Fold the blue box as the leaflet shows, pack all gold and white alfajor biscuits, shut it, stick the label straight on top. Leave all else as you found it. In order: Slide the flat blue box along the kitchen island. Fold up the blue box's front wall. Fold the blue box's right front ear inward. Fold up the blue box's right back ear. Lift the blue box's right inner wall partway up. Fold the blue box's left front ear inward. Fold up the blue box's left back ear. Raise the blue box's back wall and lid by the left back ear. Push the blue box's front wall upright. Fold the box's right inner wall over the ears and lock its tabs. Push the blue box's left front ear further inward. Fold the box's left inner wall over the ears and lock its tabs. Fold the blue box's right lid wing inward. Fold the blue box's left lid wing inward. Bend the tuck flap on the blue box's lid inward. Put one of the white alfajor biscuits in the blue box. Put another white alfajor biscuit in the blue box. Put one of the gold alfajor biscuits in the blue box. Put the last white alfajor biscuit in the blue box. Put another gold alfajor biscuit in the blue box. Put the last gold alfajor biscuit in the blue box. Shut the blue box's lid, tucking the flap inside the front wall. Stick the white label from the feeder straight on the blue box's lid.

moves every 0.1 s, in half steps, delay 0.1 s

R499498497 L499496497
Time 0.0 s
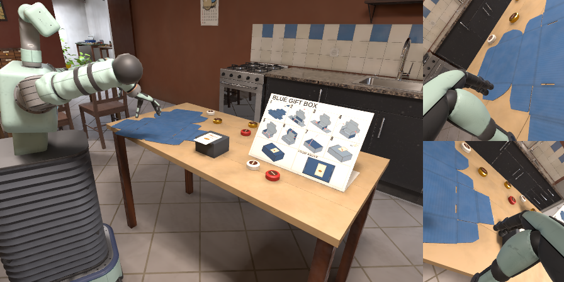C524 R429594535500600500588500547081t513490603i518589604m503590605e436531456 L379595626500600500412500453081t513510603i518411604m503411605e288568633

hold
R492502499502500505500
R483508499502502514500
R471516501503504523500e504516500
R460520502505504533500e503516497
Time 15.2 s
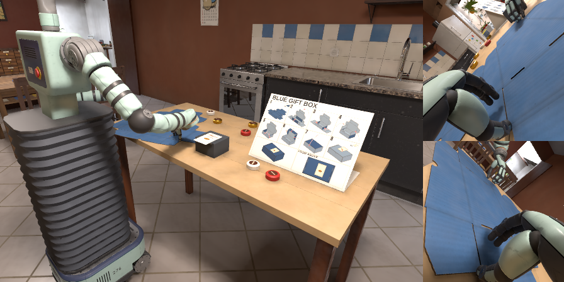C524 R456632557488596523453474584038t508515604i518565605m503565605e438578468 L390632633530595493408530524035t513482604i518435605m503434605e292590610

R419506482497476501500t507497501 L480502526500498500500t502509501
R419506486497476501500t507498501 L489502535499492497500t501509501
R418506488499478502500t508499501 L496502540499490497500t498510501
R417508490500480504500t509501501 L507502544499486497500t496510501
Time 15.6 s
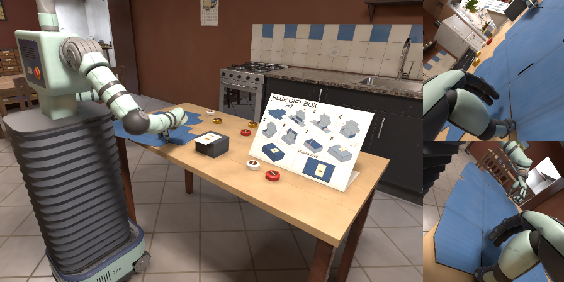C524 R439632552486597519438477575042t509511604i518565605m503565605e436578463 L386632638530595493408531522037t518484604i518435605m503434605e291589611

R420508493500484504500e473516492 L515504546500484496500t494509501
R444506497 L512506532502488496500t493508500
R472506499t504501500 L505504518t491507500
R487500494t504503500 L502498516501496498500t490506500
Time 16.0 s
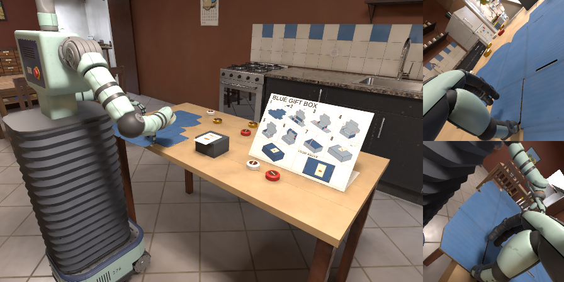C524 R424631550484597517430477568042t514511605i518565605m503565605e432579461 L388631646533594495406533512041t519488605i518435605m503434605e294589612

R494490489501498503500 L500488520501496498500t490506500
R499466488 L500466515501496498500t492504500
R498448490t498500500 L499446508t499498500
R495462491t496500500 L497460503t503495500
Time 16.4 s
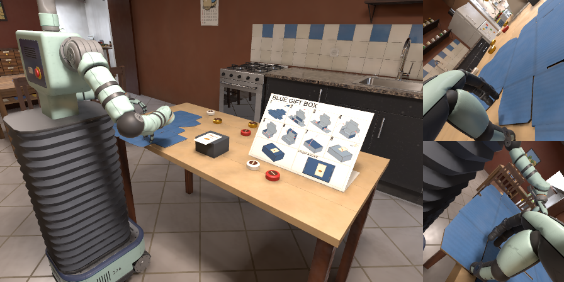C524 R423628549483597517430476568039t517513605i518565605m503565605e433577458 L388628650533594496406533510047t509493605i518435605m503434605e293588614

Lt505494499
hold
Lt502498500
hold
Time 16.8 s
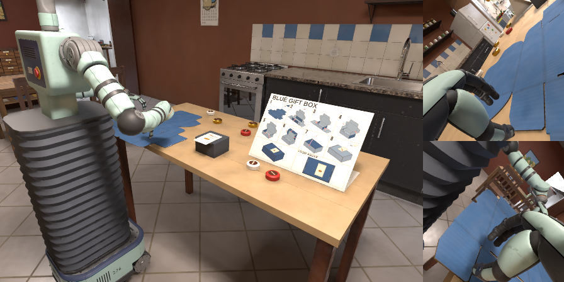C524 R423624548483597517430476567039t514513605i518565605m503565605e434575457 L388623650534594497406534509041t512488604i518435605m503434605e292586616

hold
R498496499t499499500i500502501
Rt499494501i499507502m500492497
Rt499486501i497515501m501477482
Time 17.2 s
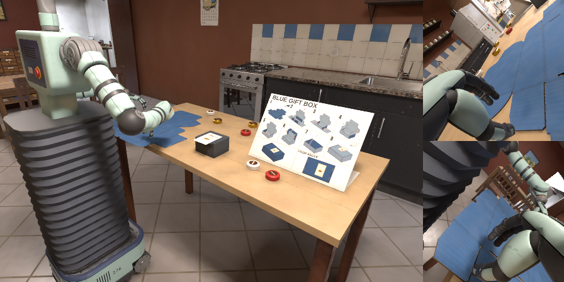C524 R423624548483597517430476567040t513513605i518566605m503565605e434575457 L388623650534594497406534510040t513487605i518435605m503434605e292586616

Rt500480499i496519498m501472466
Rt500482498i496516497m501481467
Rm500495478
Rm501498491
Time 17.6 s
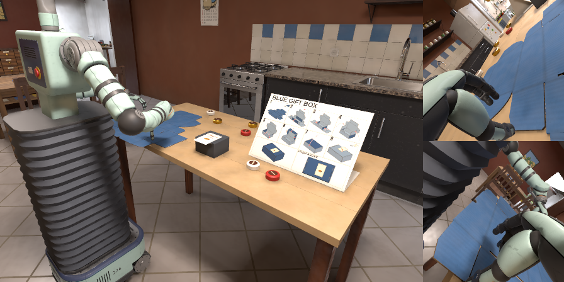C524 R423624548483597517430476567054t513495605i514585605m504537574e434575457 L388623650534594497406534510040t513487605i518435605m503434605e292586615

Rm501499495
Rm501499496
R485500504502508501500t500508500i500495501 L504496480501504503500t500506500i500494500m500494500
R461502514502522501500t500512497i500490499 L512494448502510510500t500511500i500488500m500489500
